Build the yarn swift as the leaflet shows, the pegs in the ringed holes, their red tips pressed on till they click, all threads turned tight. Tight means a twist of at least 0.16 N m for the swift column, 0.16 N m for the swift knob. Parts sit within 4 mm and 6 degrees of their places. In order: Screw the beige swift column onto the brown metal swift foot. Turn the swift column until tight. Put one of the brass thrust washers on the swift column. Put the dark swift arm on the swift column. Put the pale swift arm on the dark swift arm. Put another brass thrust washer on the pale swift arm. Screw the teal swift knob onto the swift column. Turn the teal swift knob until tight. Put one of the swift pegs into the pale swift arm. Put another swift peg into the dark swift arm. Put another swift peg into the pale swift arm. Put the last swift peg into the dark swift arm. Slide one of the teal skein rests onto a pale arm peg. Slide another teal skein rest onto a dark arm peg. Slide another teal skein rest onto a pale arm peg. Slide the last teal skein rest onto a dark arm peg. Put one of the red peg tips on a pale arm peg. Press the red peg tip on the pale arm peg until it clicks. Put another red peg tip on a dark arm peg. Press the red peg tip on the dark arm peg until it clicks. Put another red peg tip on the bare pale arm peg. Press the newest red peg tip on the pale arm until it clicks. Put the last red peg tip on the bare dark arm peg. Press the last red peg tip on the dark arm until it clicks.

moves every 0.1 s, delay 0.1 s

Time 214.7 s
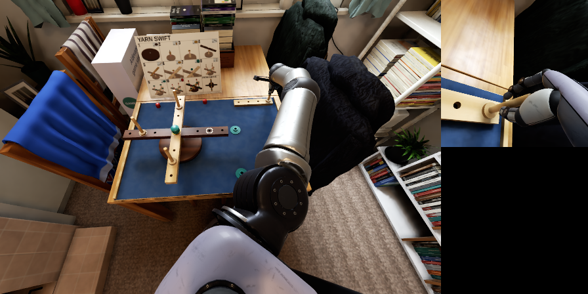C559 R567646421500600500545500590008t512529605i520549606m505549606r492534555e552573330 E448559

Rt500500499i500494500m500499499
Rt500503499i499497499m500497498
Rt501507498m500496498r500500499
Ri499500499r500500498
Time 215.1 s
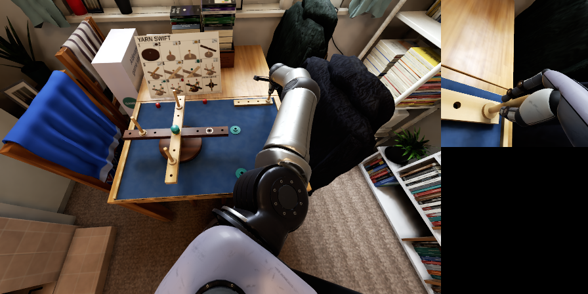C559 R567646421500600500545500590005t512529605i520545605m505548606r492534555e552573330 E448559

Rm500497499
Rt500505498r500500498
Ri500498499
hold
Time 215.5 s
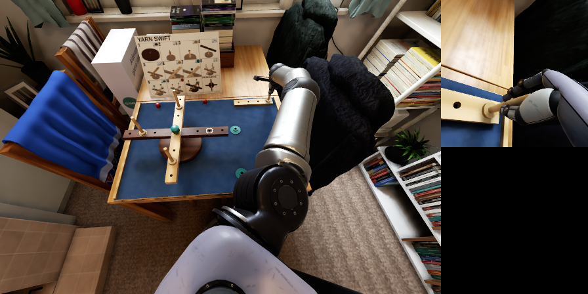C559 R567646421500600500545500590005t513530604i520547605m505548606r492534553e552573330 E448559

Rt499505499r500501499
hold
hold
R498498497
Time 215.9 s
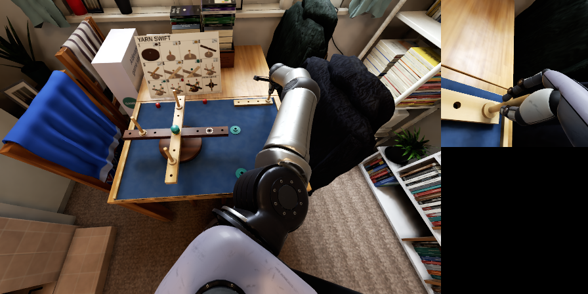C559 R567646421500600500545500590005t513530605i520546605m505548606r492534552e552573330 E448559

hold
hold
hold
hold
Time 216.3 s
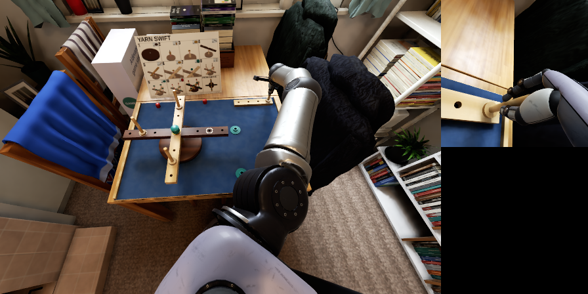C559 R567646421500600500545500590005t513530605i520546605m505548606r492535552e553572330 E448559

R498488497
R496480494499500500500e524505486
R490480490e533523478
R485486487e530534477
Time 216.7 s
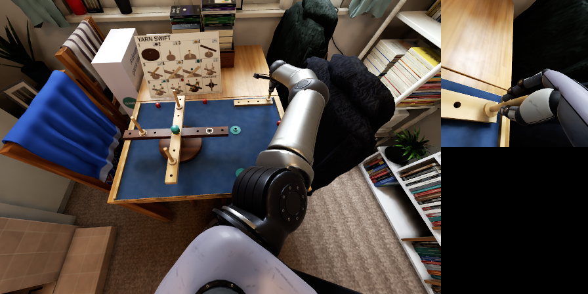C559 R565641419499600499545501590005t513530605i520546605m505548606r492535552e560575326 E448559

R482490486501501500500e522531480
R483490486
R481489481
R469485471500502500500
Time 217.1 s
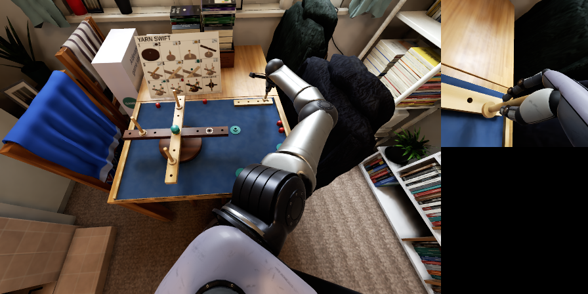C559 R559638414500600500545501589005t513530605i520546605m505548606r492535552e567584320 E448559

R457480461
R449477455500503500500
R447476453500503499500
R446477453e503505495
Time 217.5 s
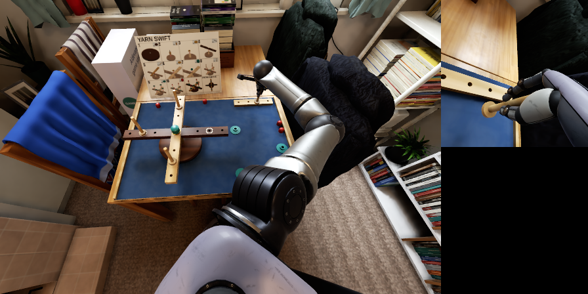C559 R543631399500600501548500588005t513530605i520546605m505548606r492535552e572589313 E448559

R446478453499502500500e499502500
R445478452499502500500
R445478452499502500500
R445478452499502500500
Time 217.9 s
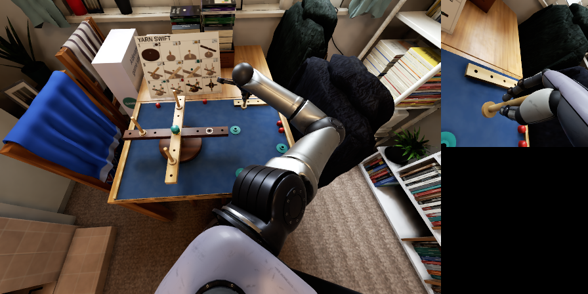C559 R524622383500600501551499586005t513530605i520546605m505548606r492535552e571589314 E448559

R445478452498503500500
R445478452
R445480453499502500500
R446485453499502500500
